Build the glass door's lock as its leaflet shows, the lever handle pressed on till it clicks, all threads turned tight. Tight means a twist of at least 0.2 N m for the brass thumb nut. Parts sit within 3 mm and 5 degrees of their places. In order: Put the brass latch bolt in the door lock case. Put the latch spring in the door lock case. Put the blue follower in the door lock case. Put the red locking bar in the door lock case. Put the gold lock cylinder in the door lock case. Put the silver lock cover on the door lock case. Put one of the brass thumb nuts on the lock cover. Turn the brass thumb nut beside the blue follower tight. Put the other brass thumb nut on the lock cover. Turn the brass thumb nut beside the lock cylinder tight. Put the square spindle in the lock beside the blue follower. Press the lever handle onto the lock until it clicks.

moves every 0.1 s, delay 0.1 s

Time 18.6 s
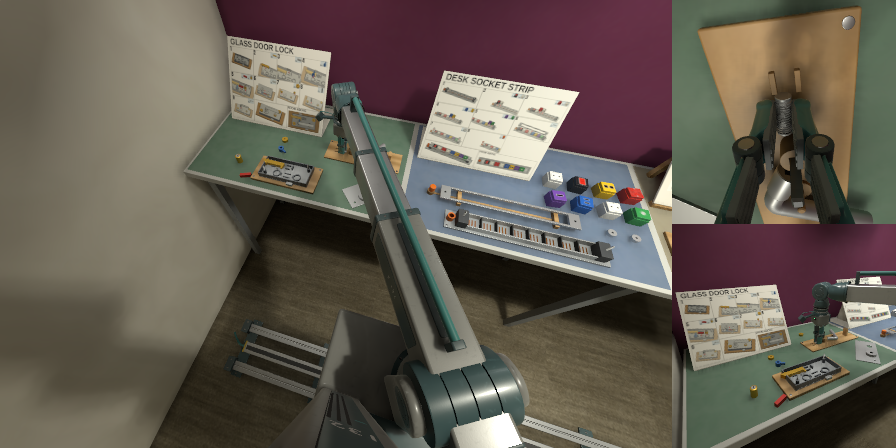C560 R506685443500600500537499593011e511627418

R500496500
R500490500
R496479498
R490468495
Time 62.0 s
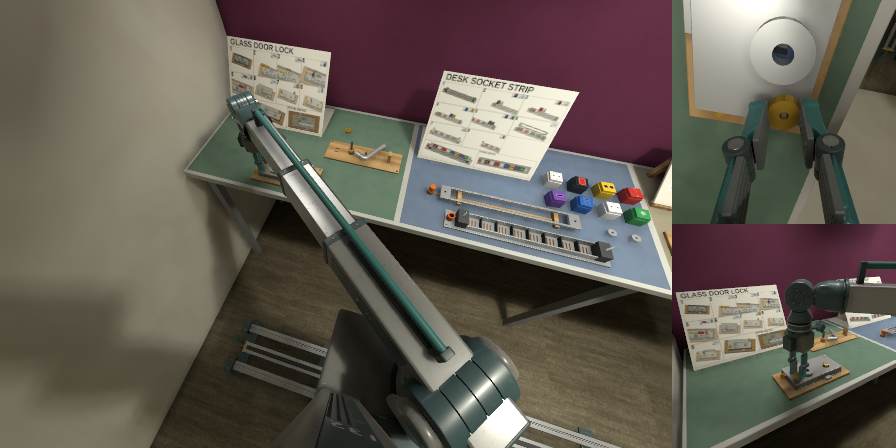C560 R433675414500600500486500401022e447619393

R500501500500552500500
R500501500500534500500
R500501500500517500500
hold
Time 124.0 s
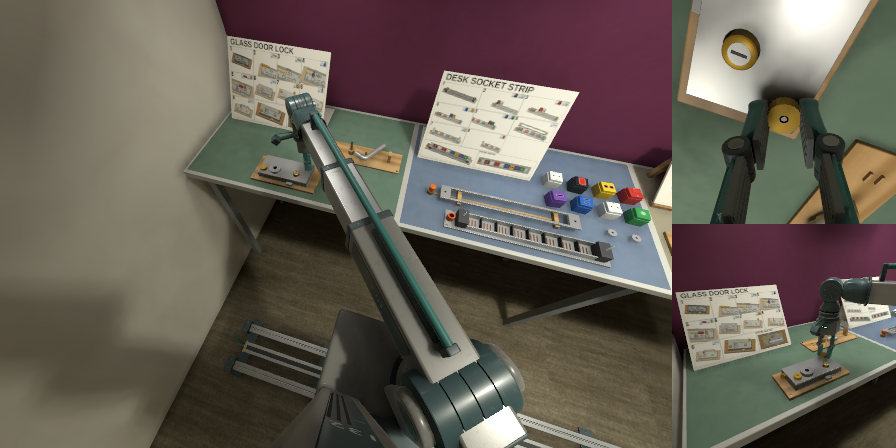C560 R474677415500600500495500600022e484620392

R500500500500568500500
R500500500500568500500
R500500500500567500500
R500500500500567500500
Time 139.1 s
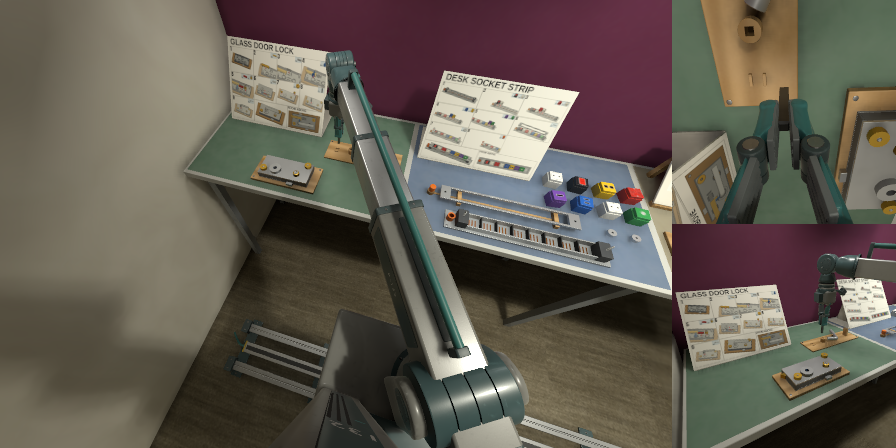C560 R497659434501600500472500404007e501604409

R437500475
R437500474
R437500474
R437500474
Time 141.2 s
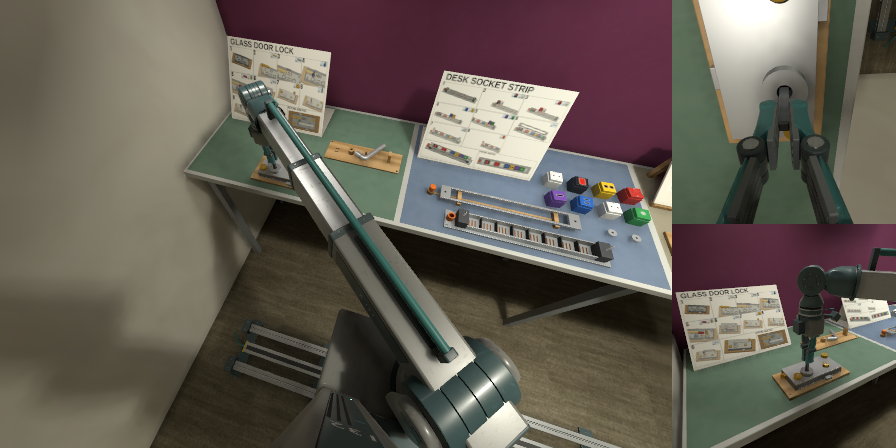C560 R444669413500600500471500404007e457614392

R500512500
R500511500
R500510500
hold
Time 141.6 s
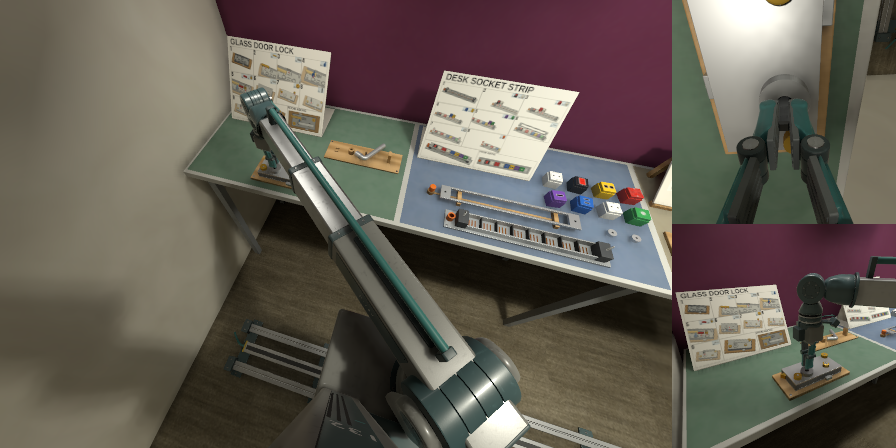C560 R444672413500600500471500404007e457616392

R500503500
hold
hold
R500500500500500500513
hold
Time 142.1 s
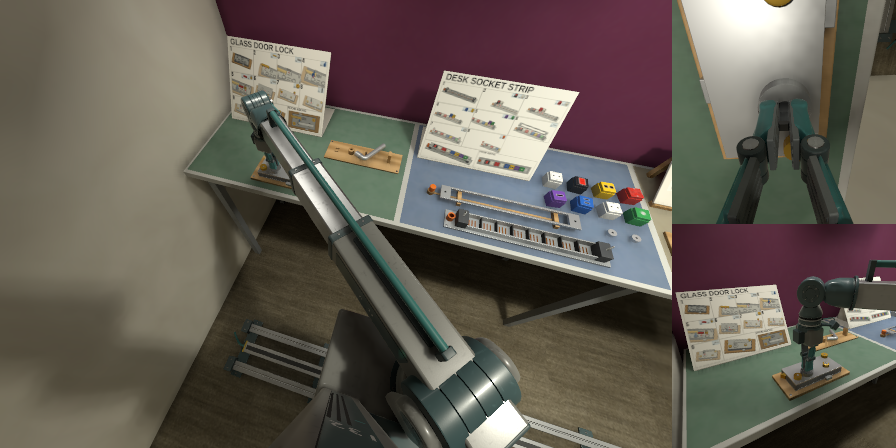C560 R444674413500600500471500404007e457618392

hold
hold
hold
hold
R500495500
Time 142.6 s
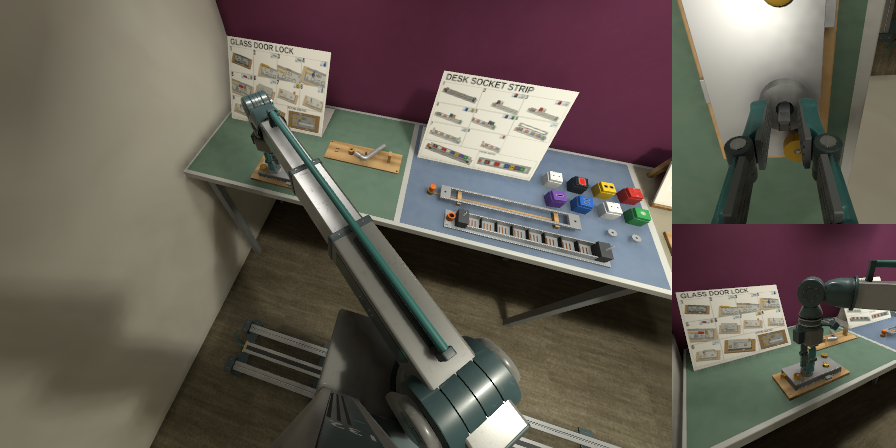C560 R444674413500600500471500404020e457618392

R500487500
R507479502501493501500
R520474505501481501500
R536477510502466501500
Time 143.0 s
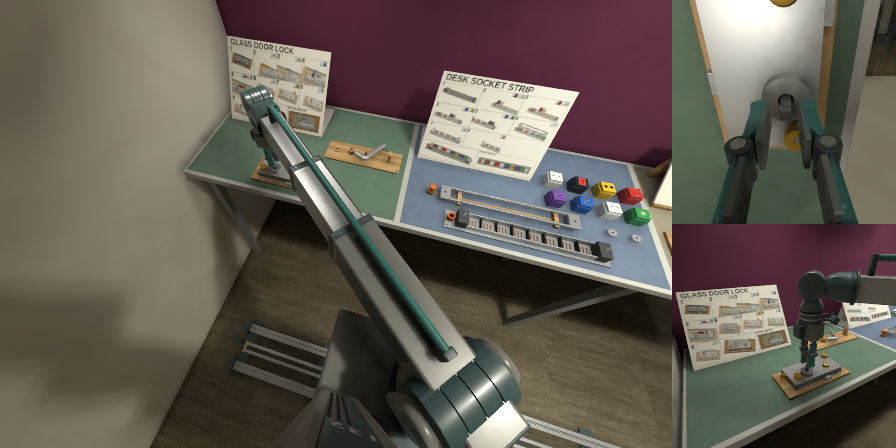C560 R445669413500600500475500403020e458615392

R550485513503454501500
R557494515503446501500
R560498516504443501500
R561500516504442500500
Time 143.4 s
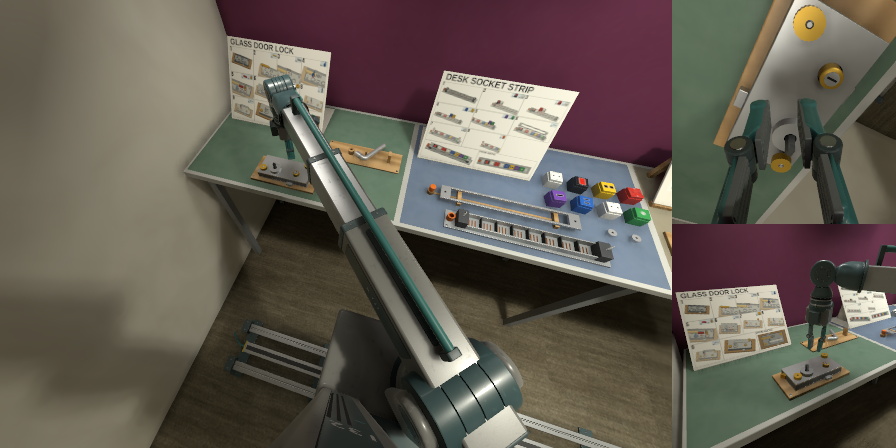C560 R465664419497600503539504408020e478609394

R561500516505442500500
R561500516506442499500
R560500516506442499500
R560500516507442498500
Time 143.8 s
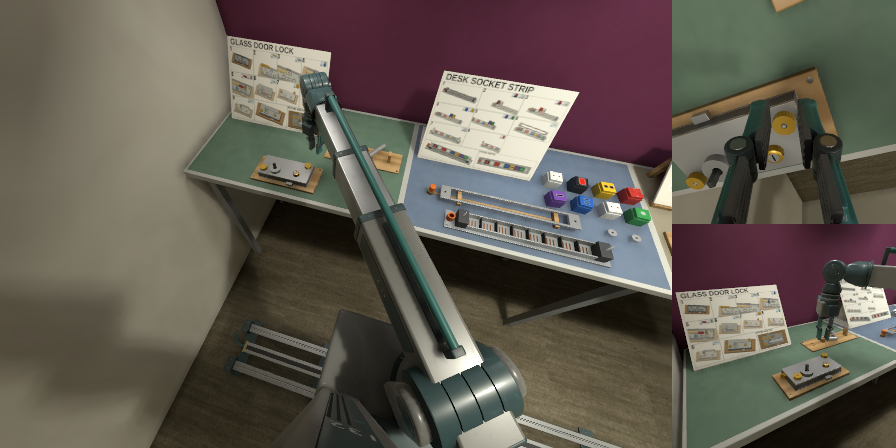C560 R487664424493600506590509456020e498609397

R561500516507442497500
R561500516508442497500
R560500516508442497500
R556501515508446496500
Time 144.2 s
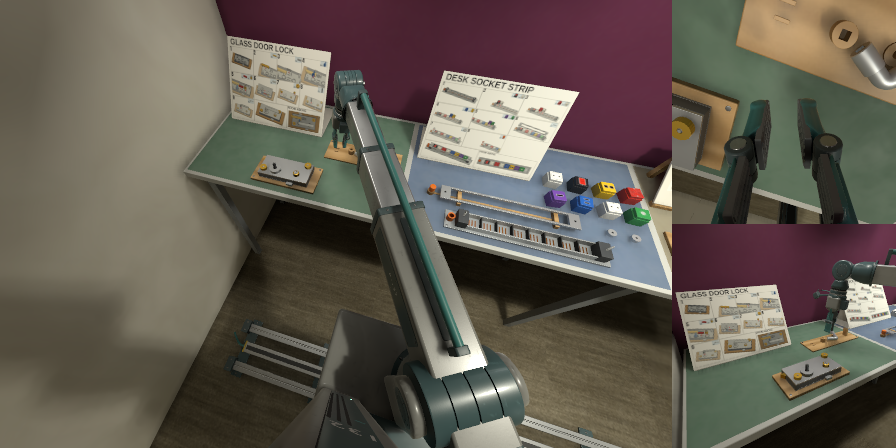C560 R506664429491599509598508517020e513610399

R550503513507452496500
R537506509506464497500
R521510505503479498500
R508510502
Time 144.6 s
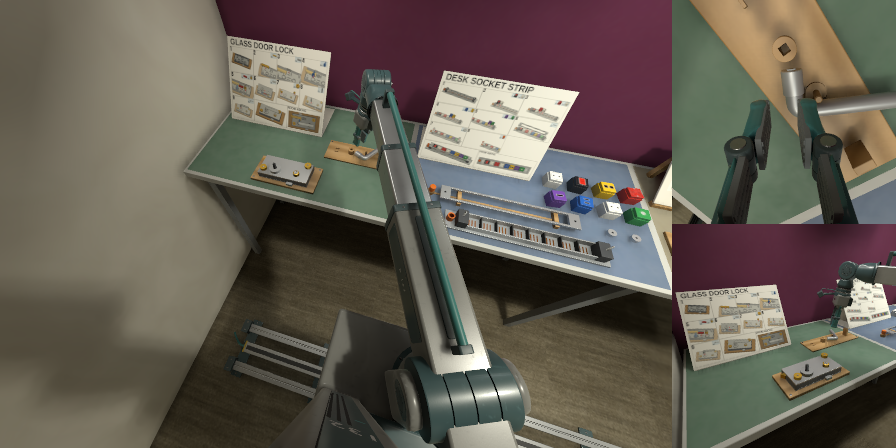C560 R522666434488599512575501566020e530611402

hold
hold
hold
hold
R499506501499500499513
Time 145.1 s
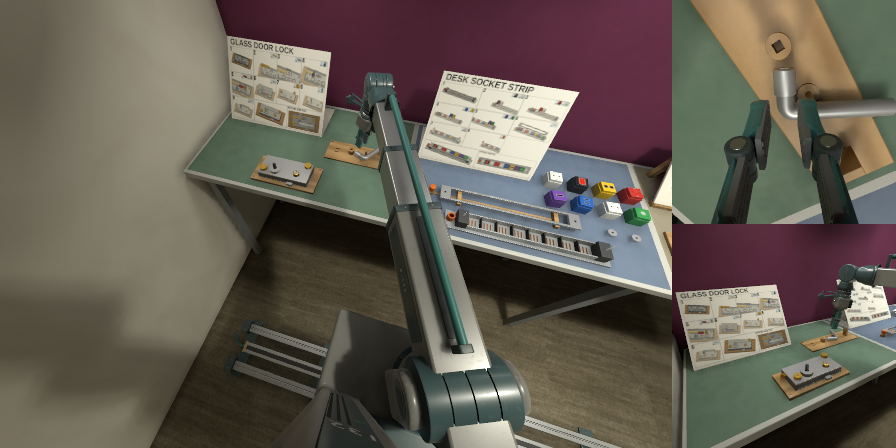C560 R523668434489599512572500569020e532613403

R498513503
R497523504498500498500
R496529505498501498500
R496531504
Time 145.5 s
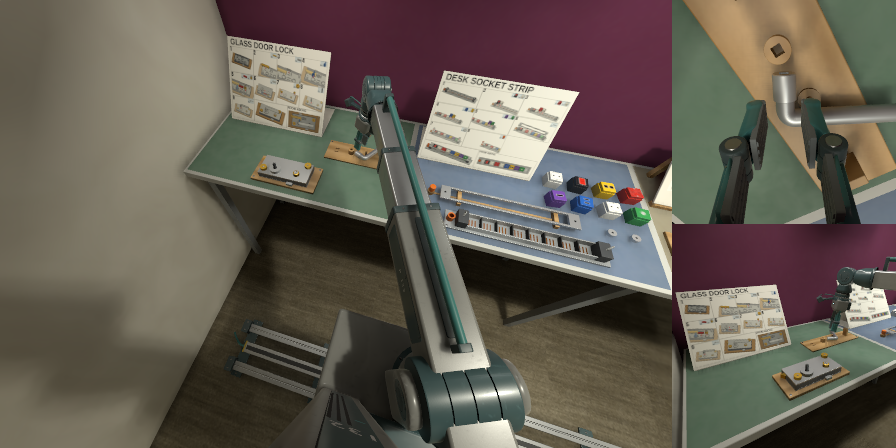C560 R523673435490599510572500569033e530618405

R497529503499500499500
R498522502
R499515501
R499508501
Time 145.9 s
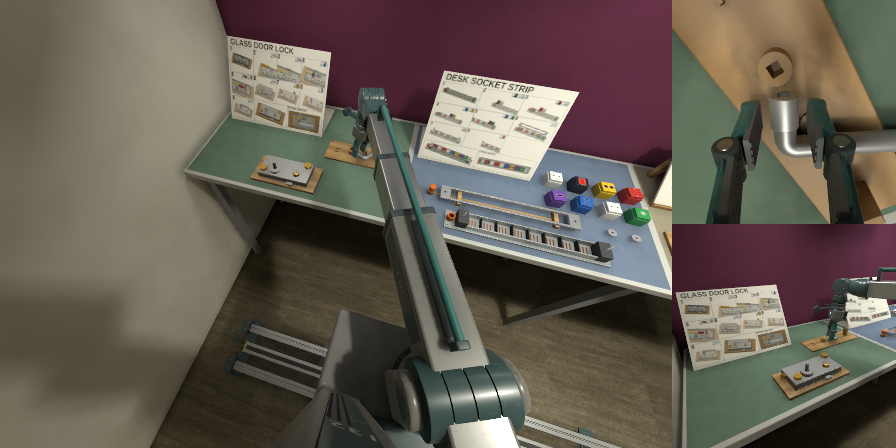C560 R522682436492599509573500569033e529625406

hold
hold
hold
R500500500500500500467
hold
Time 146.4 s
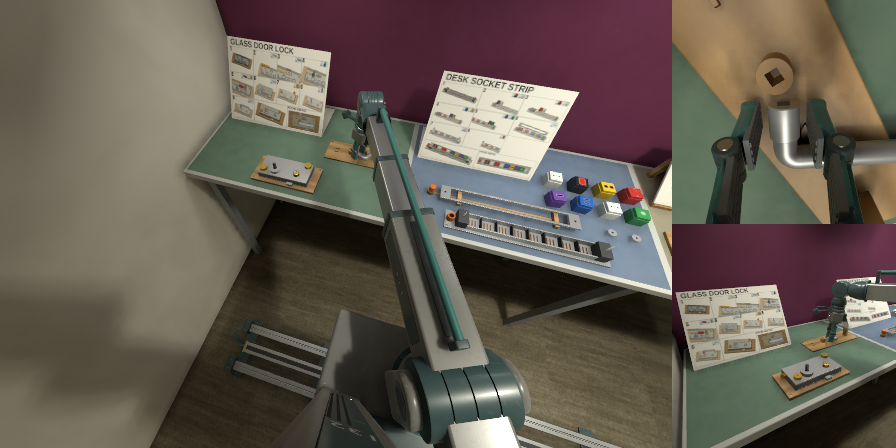C560 R521684436492599509572500569033e529627406

hold
hold
hold
hold
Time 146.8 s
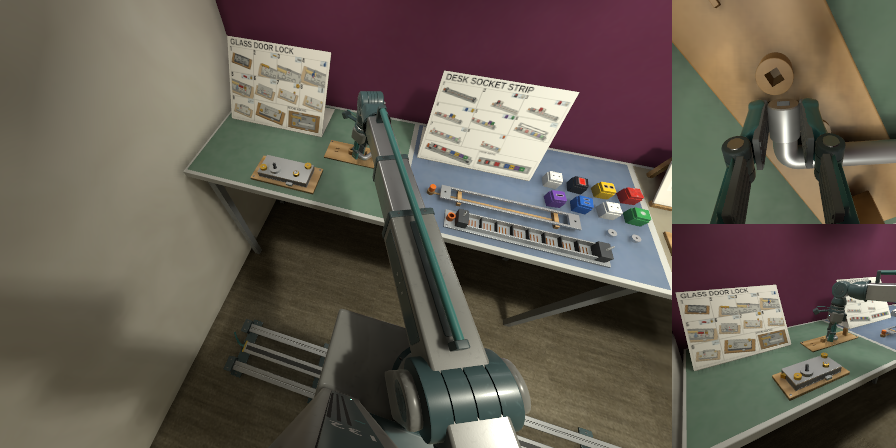C560 R521684436492599509572500569022e529627406

R500499500
R500494500
R500488500
R500483500
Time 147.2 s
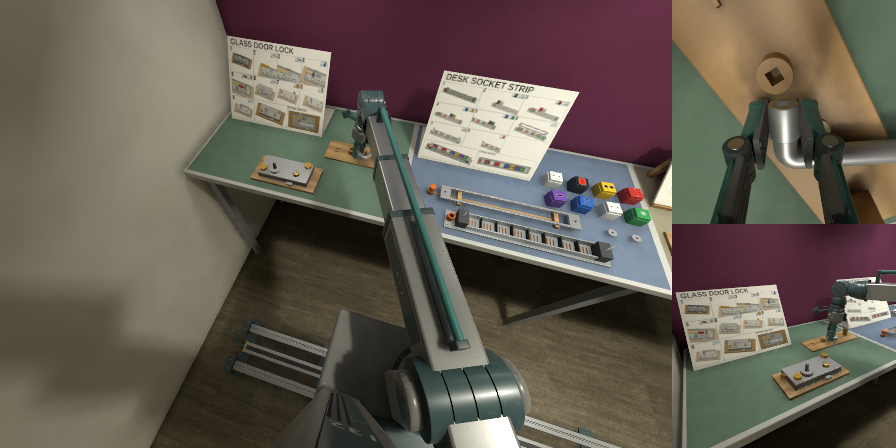C560 R521682436492599509572500569022e529625406

R500480500
R498473499501499499500
R494467498503496498500
R483463494509487495500
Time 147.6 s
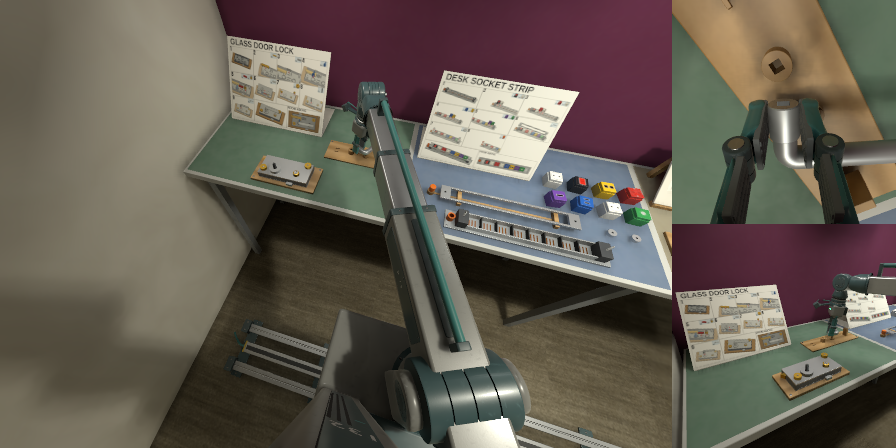C560 R521673436492599510571499570022e528618405

R471465491514478492500
R461476487519471488500
R455488485521468485500
R453496485521467481500
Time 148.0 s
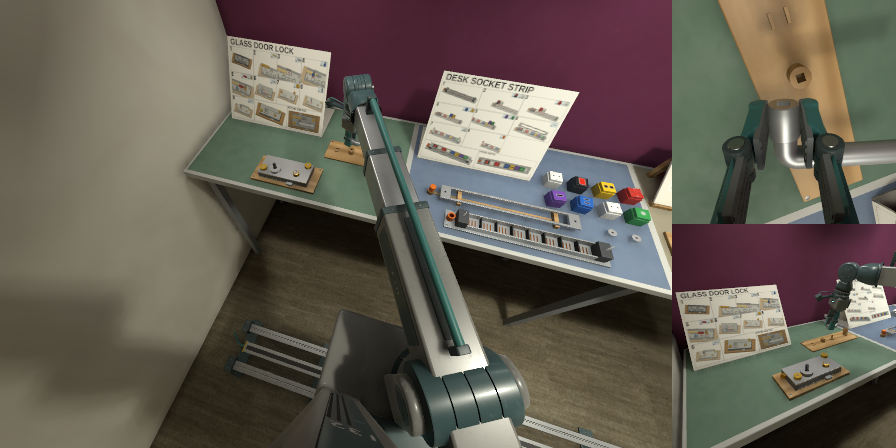C560 R509664432499596528545475586022e515611392

R453498485521467479500
R453499485520467477500
R453499484519468475500
R453498485518470473500
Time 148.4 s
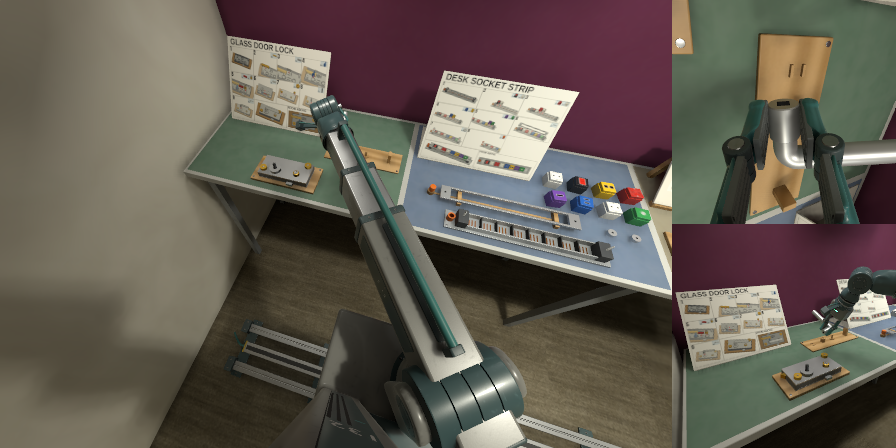C560 R494664427507586550504450587022e501615378

R453498485518472471500
R453498484517474469500
R452498484517475468500
R452498484516477466500
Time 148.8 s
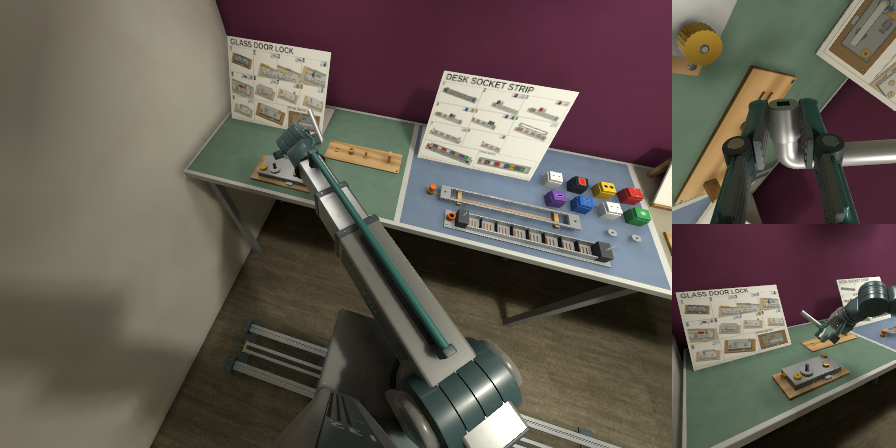C560 R477663422515569571456441567022e483622362

R452498484515479465500
R453498484514481463500
R453498484514483462500
R454499484514486461500
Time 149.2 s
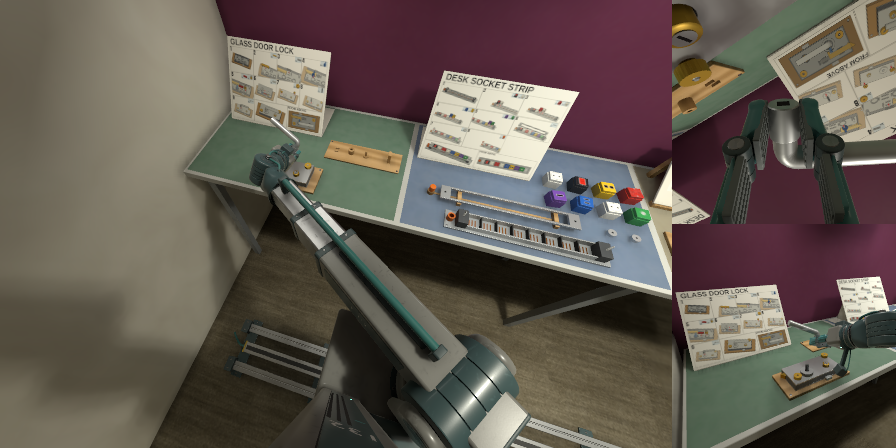C560 R458662415521544587415464538022e462635347

R456501485513488463500
R464507488510492470500
R474513492507495479500
R486515496504498488500
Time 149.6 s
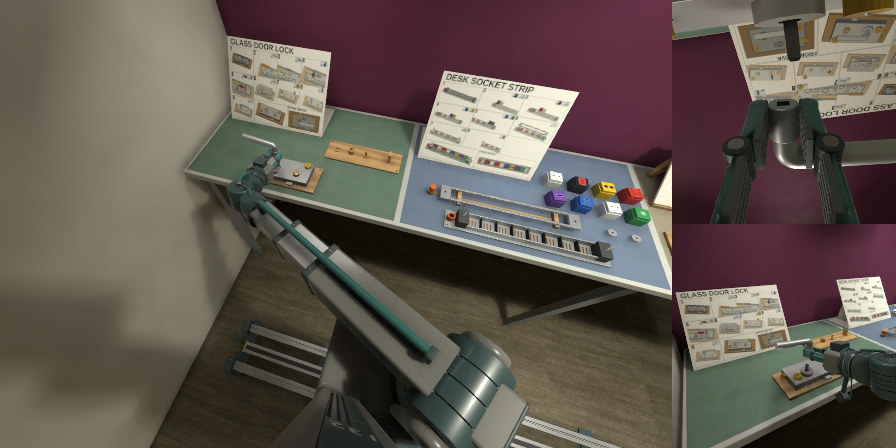C560 R445665411523523594403496525022e449647340

R495512498502499495500
R499507499
hold
hold
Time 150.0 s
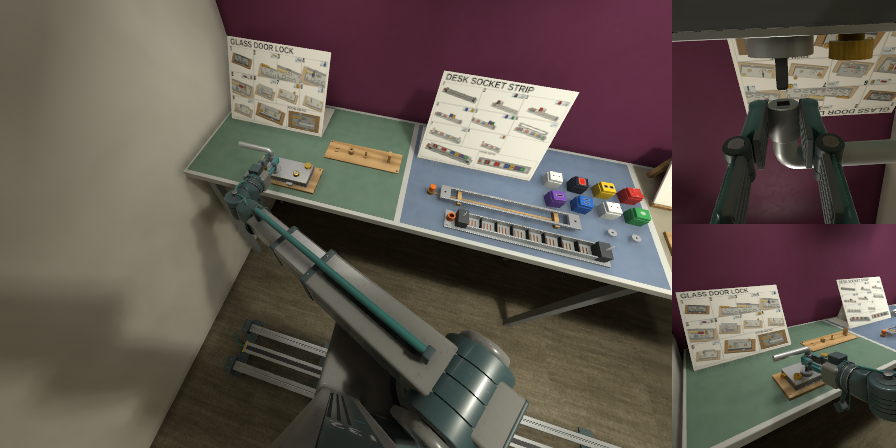C560 R443668410524520595403500524022e447651339

hold
R501501500
R501503500500499500500
R501507500
R500511500
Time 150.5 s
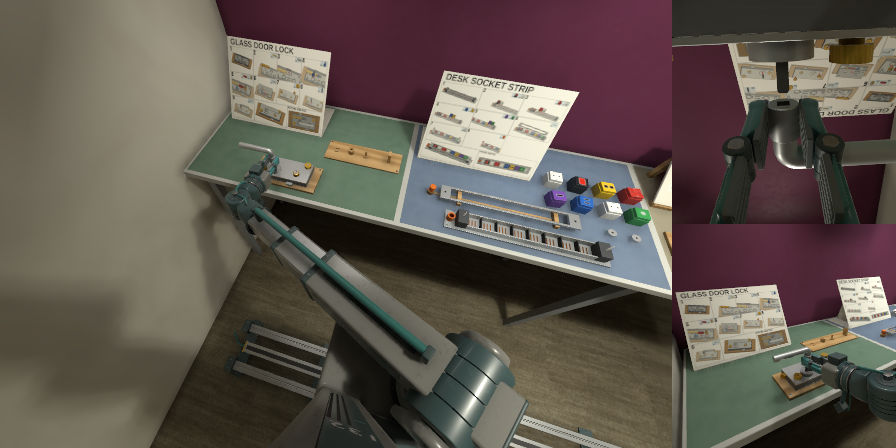C560 R444669410523520595403500524022e448652339

R500513500
R500514500
R500512500
R500510500
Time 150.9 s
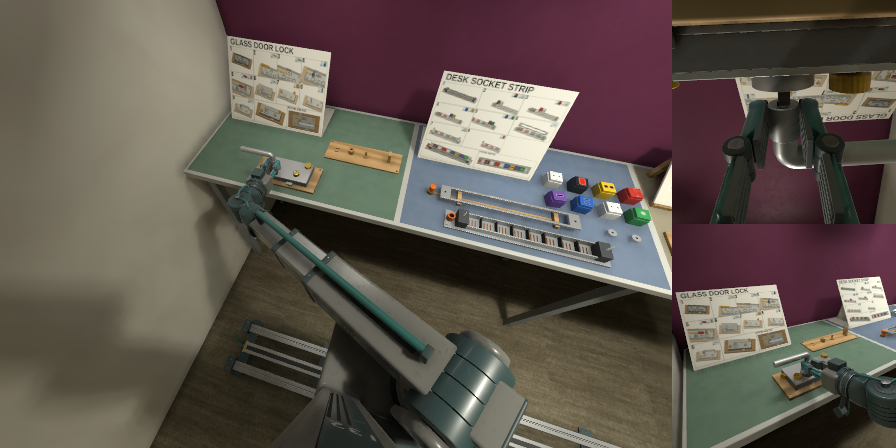C560 R444674410523520595403500523022e448656339

R500506500
hold
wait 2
R500500500500500500510
R500500500500500500508
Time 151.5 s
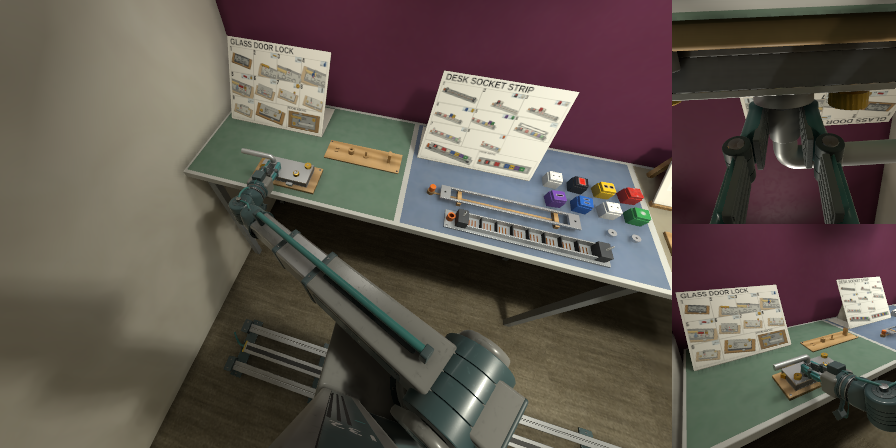C560 R444675410523520595403500523022e448657339

hold
hold
R499500495
R497499487
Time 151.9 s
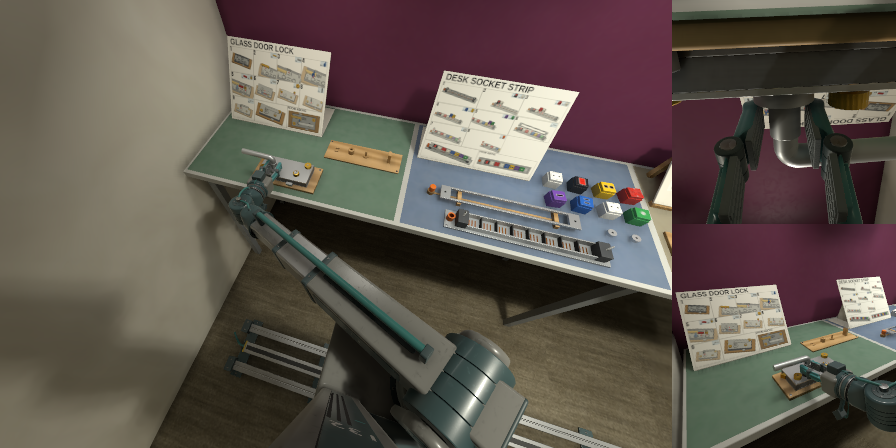C560 R444675411523520595403500523030e448657340

R495490480
R494477477
R496461481
R497446488499500501500
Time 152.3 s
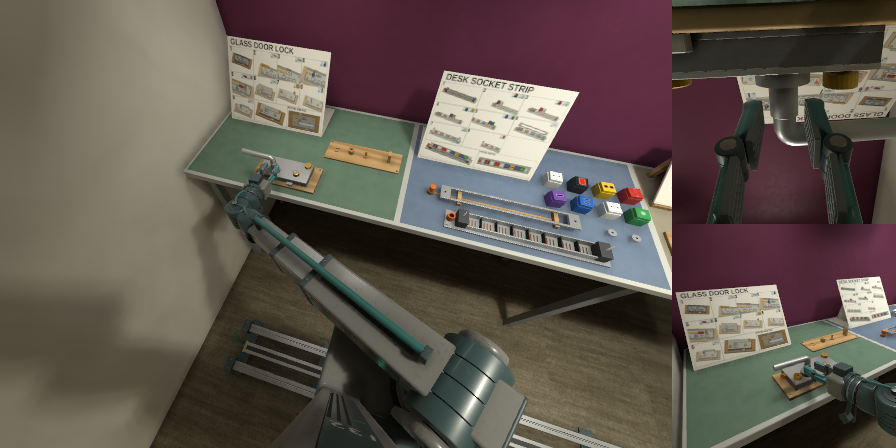C560 R442672405523520595403500523030e447655334

R499441497497502507500
R501445503492504517500
R501461507487507525500
R501478508484510530500
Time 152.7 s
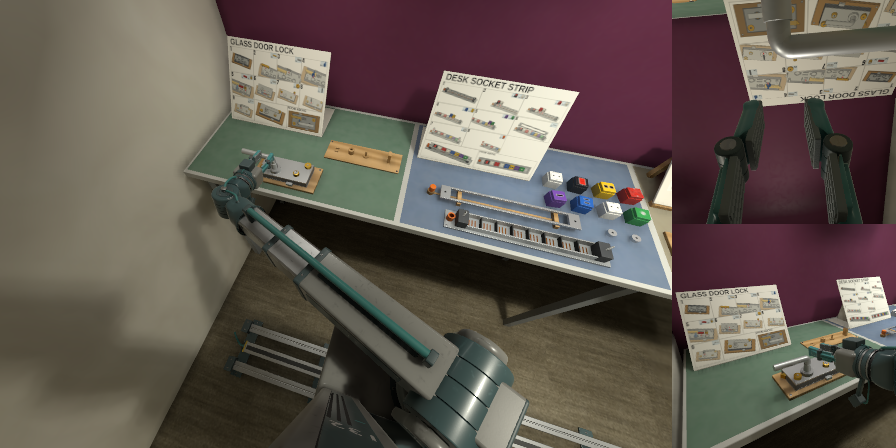C560 R442651403523529593404489527030e447629334

R500492508483513531500
R500499508482515531500
R501502508481517530500
R501502508481519529500
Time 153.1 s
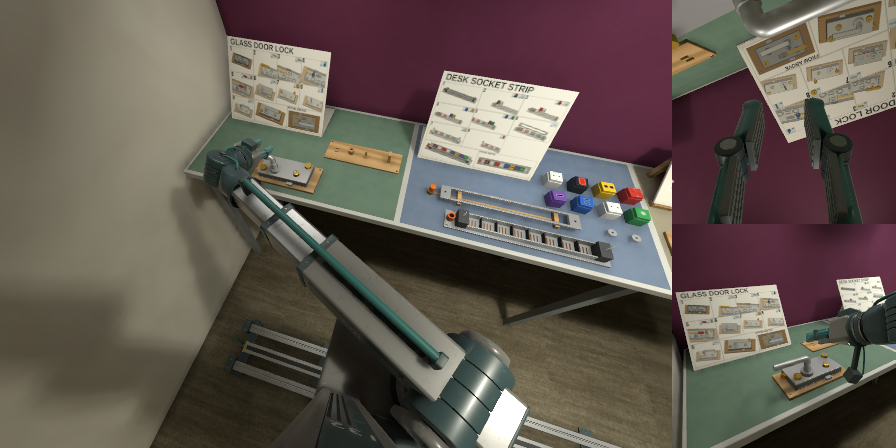C560 R442647405521553582417465543030e448618341

R501502508481521528500
R500502508481522526500
R500501507480524524500
R501501507479525522500
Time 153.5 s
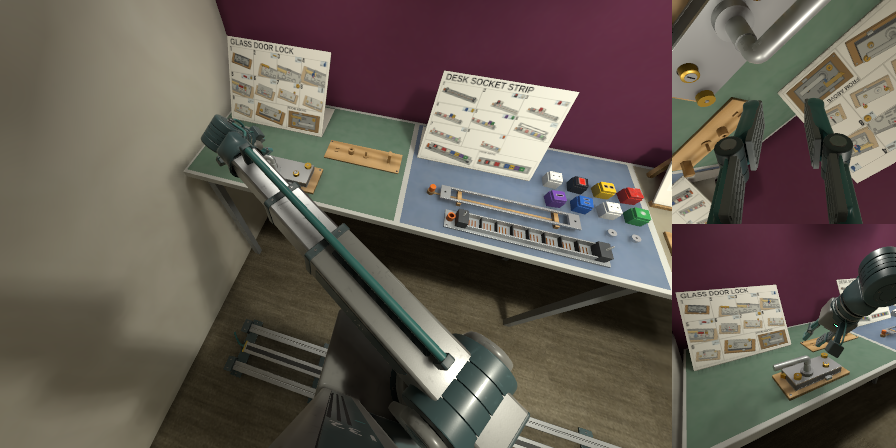C560 R442648408516577562446454570030e450607354

R501500507479526520500
R501501507478527518500
R500501507478528516500
R500501507477529514500
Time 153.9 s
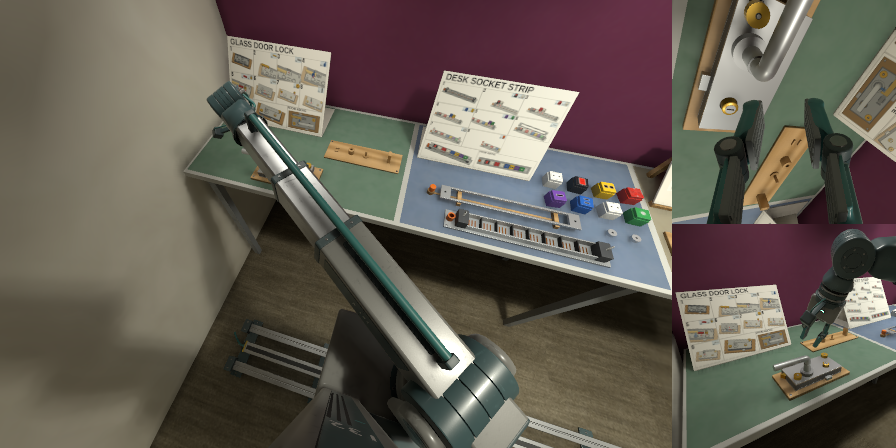C560 R442649410509593536483466592030e452599370

R501501507478528511500
R501503506480525509500
R501506505485518506500
R500510503491510503500
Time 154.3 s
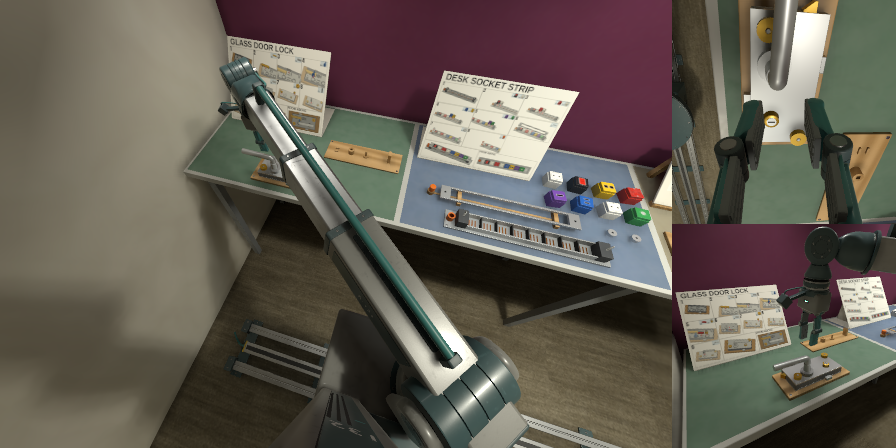C560 R442649413501600505523494597030e455596390

R500510501
R500506500499501500500
hold
hold
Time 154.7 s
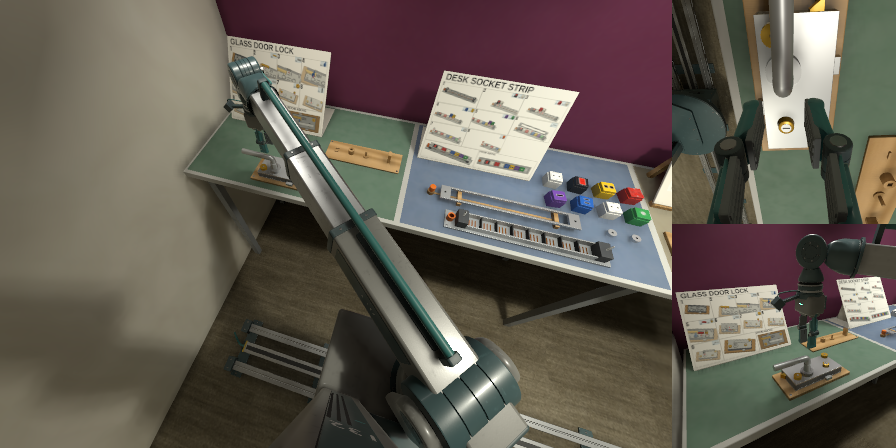C560 R443652413500600500529500596030e456599392

R499506500500501500506
R499514500
R499523499500502500500
R499530499500502500500
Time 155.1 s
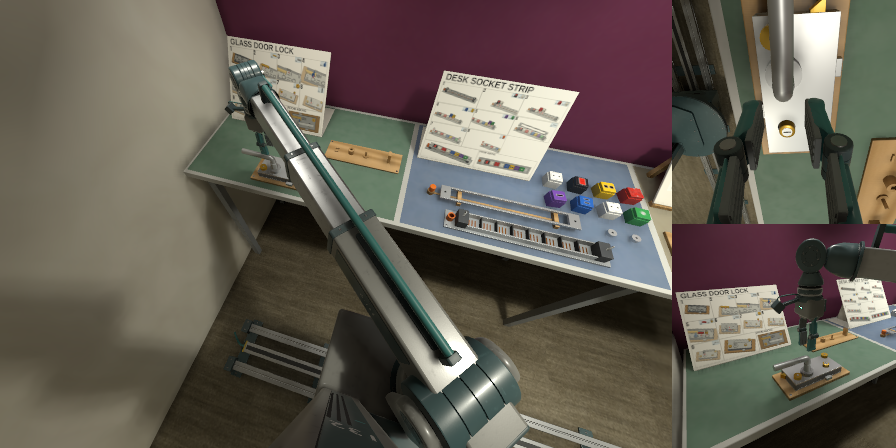C560 R442655413500600500530500595034e455600392

R500531499
R500528500
R500522500
R500515500
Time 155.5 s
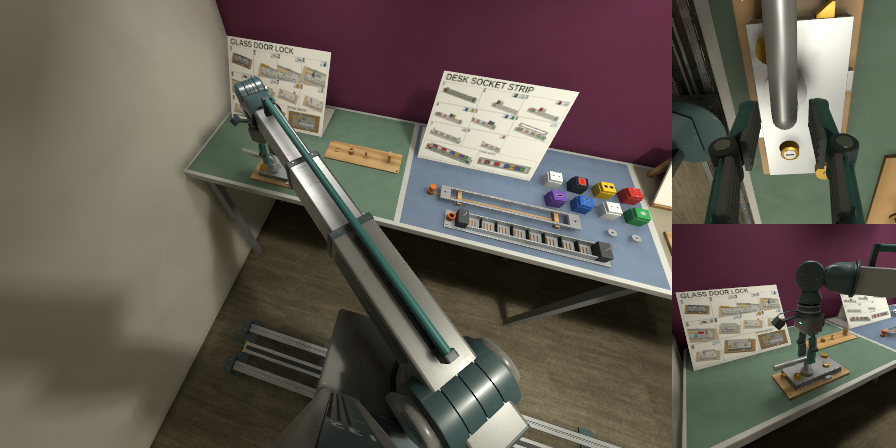C560 R442666413500600500531500595036e455611392

R500508500
hold
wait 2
R500500500500500500464
hold
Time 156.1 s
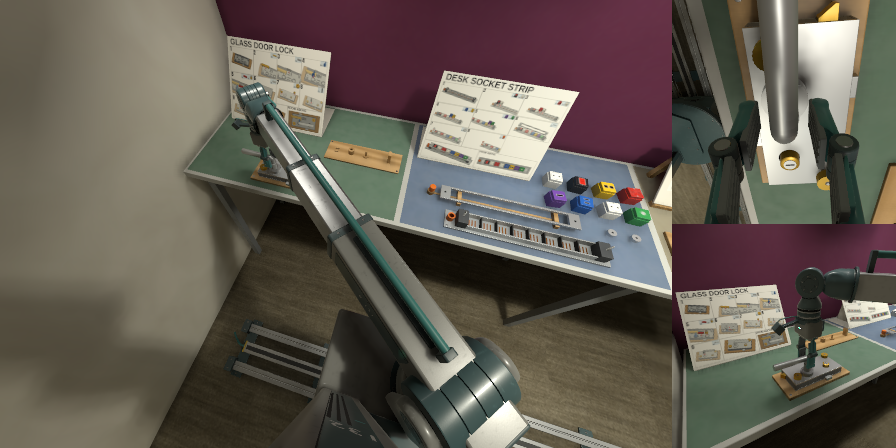C560 R442668413500600500531500595036e455613392

hold
hold
hold
hold
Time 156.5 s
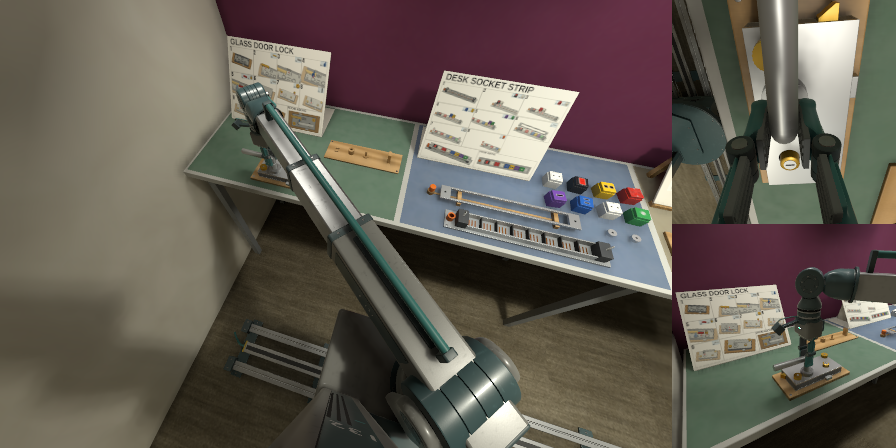C560 R442668413500600500531500595018e455613392

hold
hold
R500497500
R500491500
R500486500
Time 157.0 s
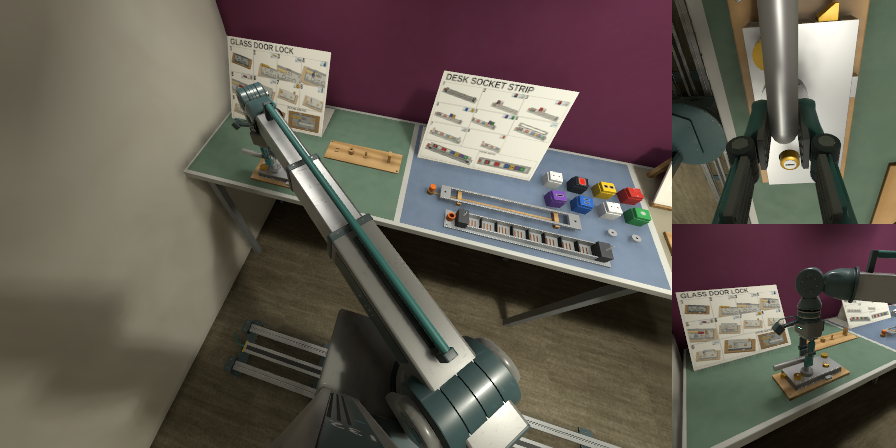C560 R442667413500600500531500595018e455612392

R500482500
R500480500500505500500
R500476500500513500500
R501476500500525500500
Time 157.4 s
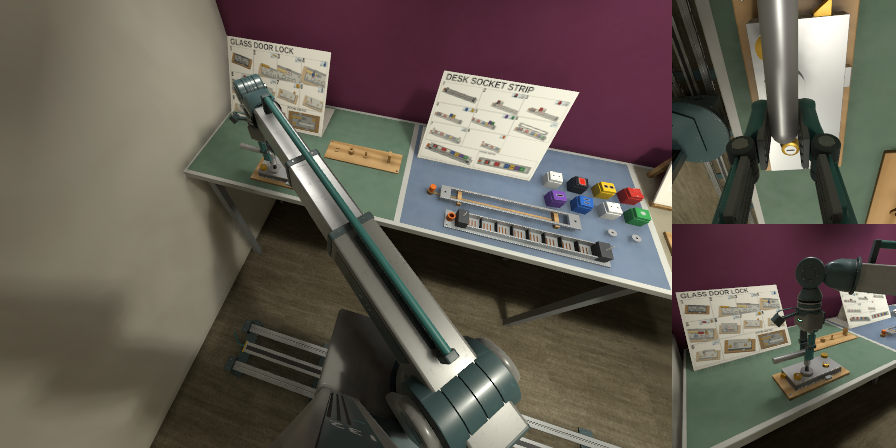C560 R442660413500600500537500593018e455606392

R501482499500539500500
R502489500500550500500
R502495500500555500500
R502498500500557500500
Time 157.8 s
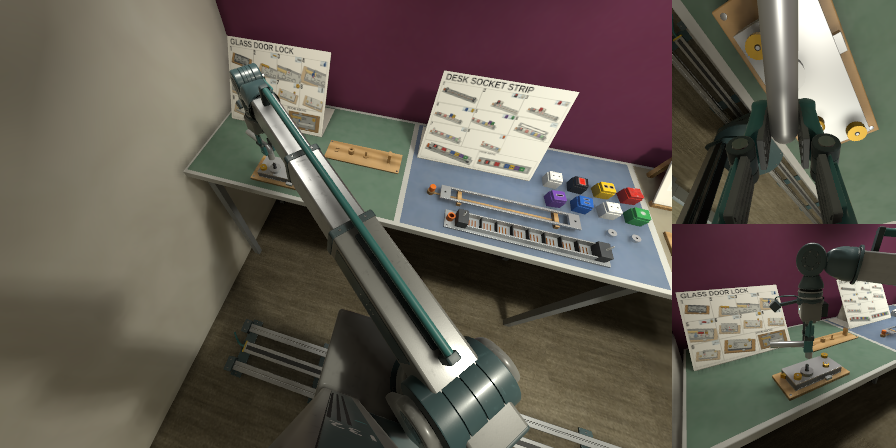C560 R443656413500600500580500560018e456602392

R502500499500558500500
R502500499500558500500
R502500499500558500500
R502499499500558500500
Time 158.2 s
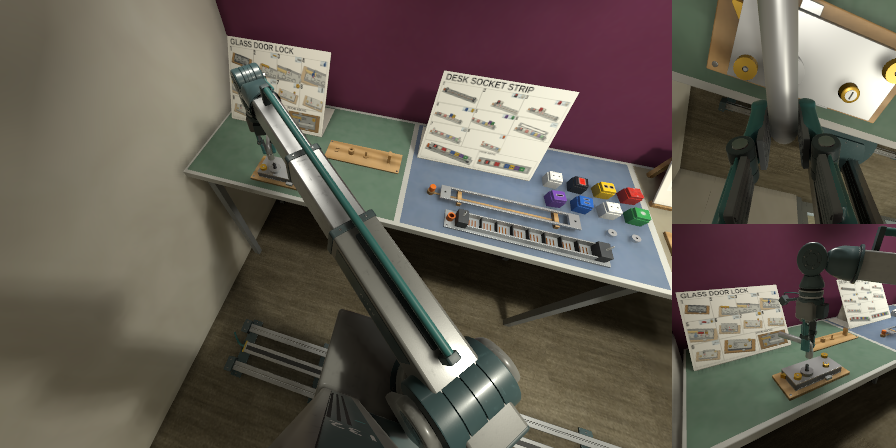C560 R444656413500600500600500493018e456602392

R502499500501558500500
R502500500501558500500
R502500500501558500500
R502500499500558500500
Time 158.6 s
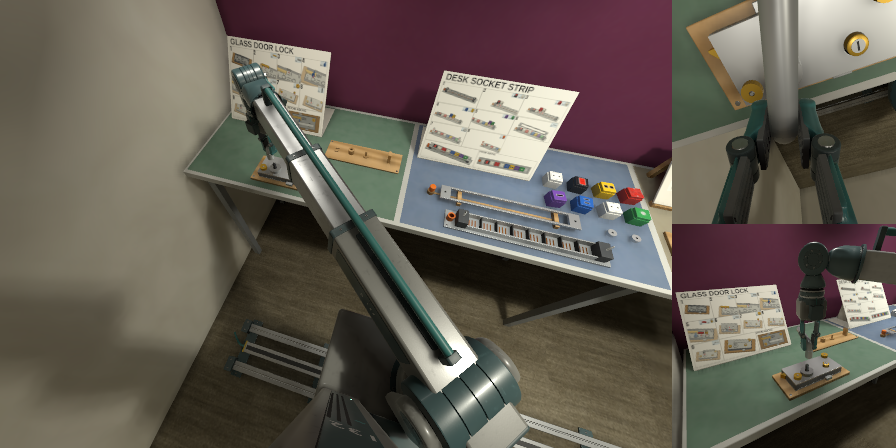C560 R444656413500600500571500429018e457602391

R502499499500558500500
R502500499500557500500
R502502500500556500500
R502506500500549500500
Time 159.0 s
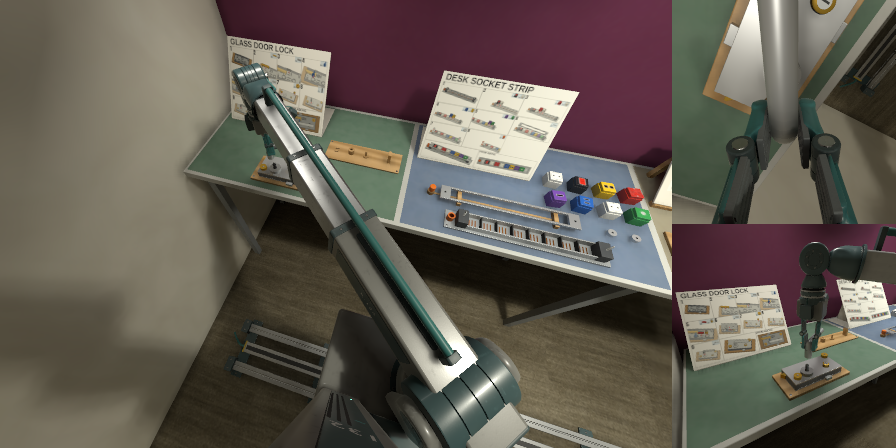C560 R445656412500600500516500401018e458602391

R502512500500538500500
R501514500501524500500
R500513500501512500500
R500509500
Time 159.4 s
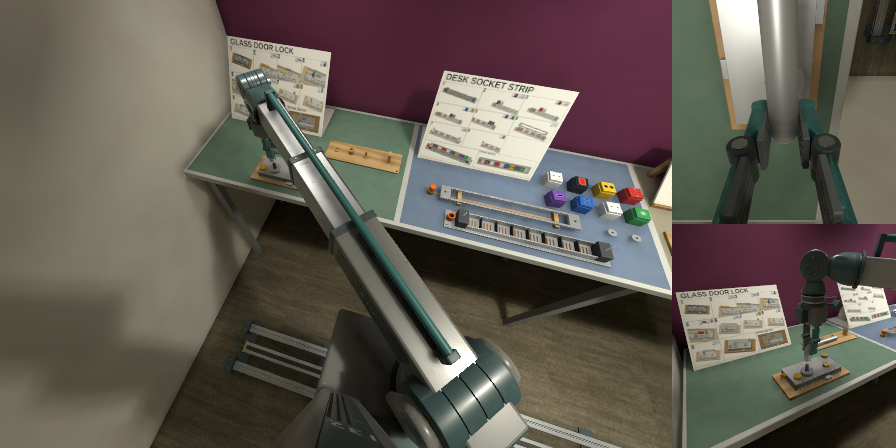C560 R445660412500600500472500404018e458606391

hold
R500502500
hold
hold
hold
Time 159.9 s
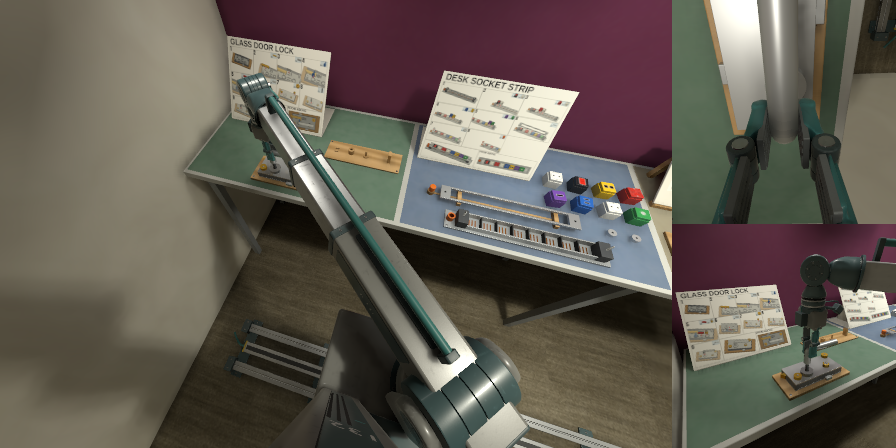C560 R445662413500600501471501404018e458607391

R500501499
R501502499
R501506499
R500510500
R500512500
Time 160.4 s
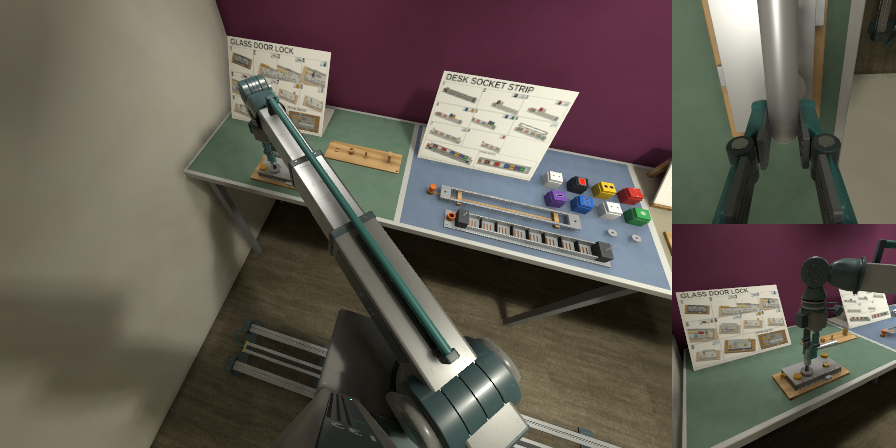C560 R446664412500600500471500404018e458609391

R500512500
R500511500
R500510500
hold
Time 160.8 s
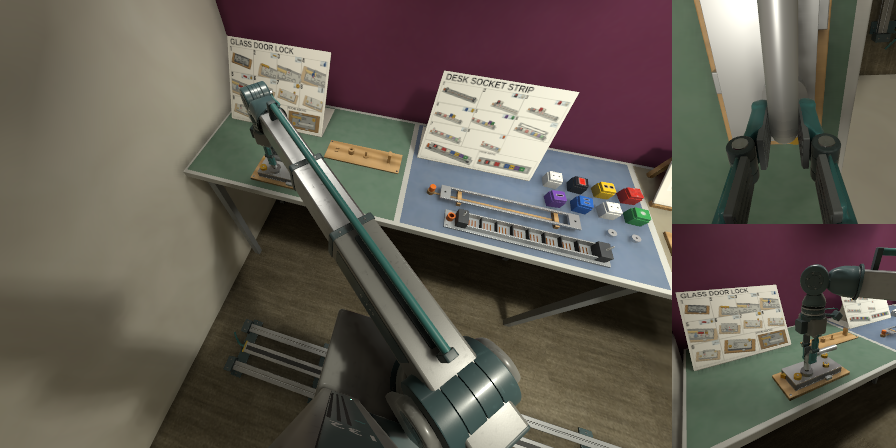C560 R445667412500600501471501404018e458611391

R500503500
hold
R500500500500501500500
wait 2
R500502500500500500500
R500505500
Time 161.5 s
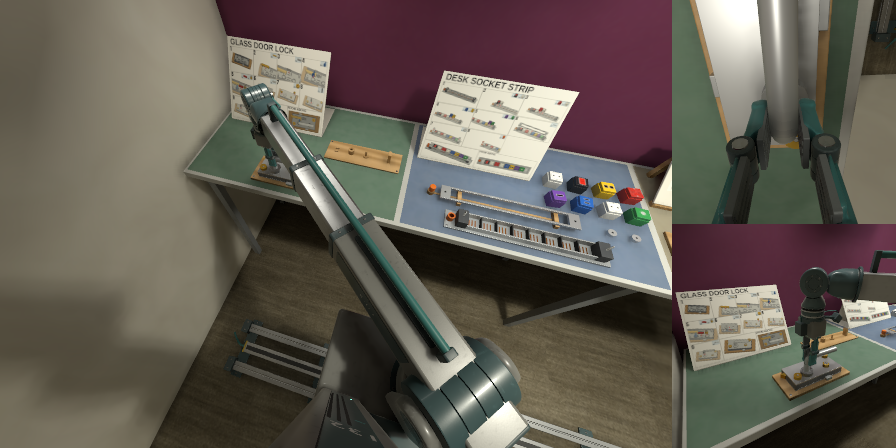C560 R445668412500600500471500404018e458613391

R500507500
R500510500
R500512500
R500513500
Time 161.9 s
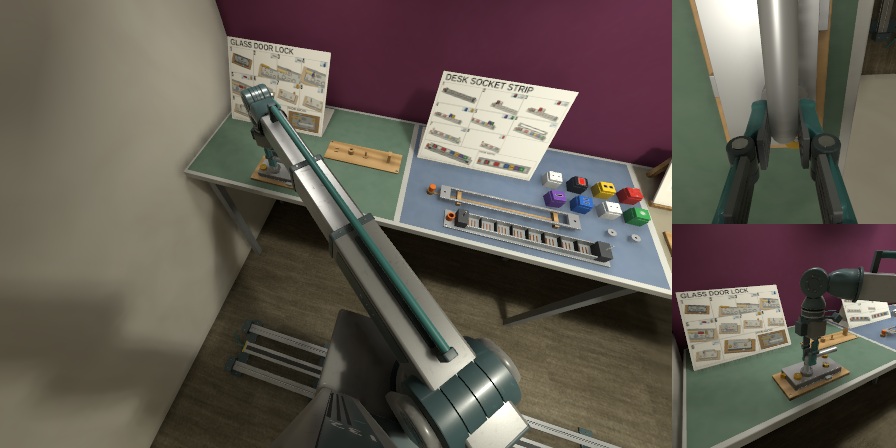C560 R445668414500600500470500405018e458613393

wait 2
R500509500
R500505500
R500502500
R500499500
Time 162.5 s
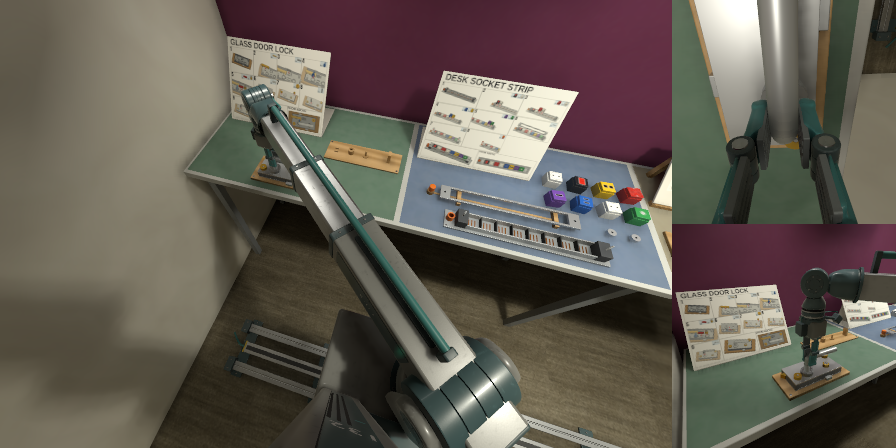C560 R445668414499600501470500404018e458613393

R500498500
R500497500
hold
hold
R500498500500500500526
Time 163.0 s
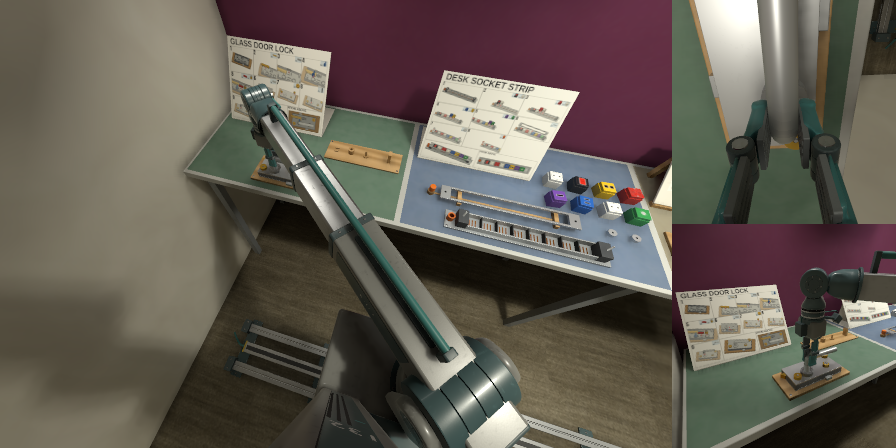C560 R446669412500600500471500404018e459613390

hold
R500490500
R500479500
R500464500
